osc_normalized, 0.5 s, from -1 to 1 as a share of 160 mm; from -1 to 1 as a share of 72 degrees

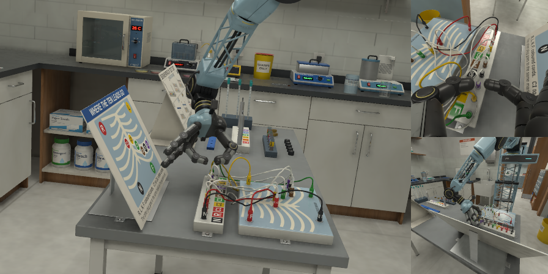R 670 -212 891, -5 78 -63, 100 6 0, 16, tips 0 -21 158, 30 125 157, 0 18 160, -30 125 157. Camera 909 1137 1298, -15 -96 -24, -99 13 9

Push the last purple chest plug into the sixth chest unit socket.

[-0.006, 0.038, -0.125, 0.003, 0.004, -0.002, 0.79, 0.000, 0.008, -0.001, 0.000, 0.000, 0.000, 0.000, 0.000, 0.000, 0.000, 0.000, 0.000]
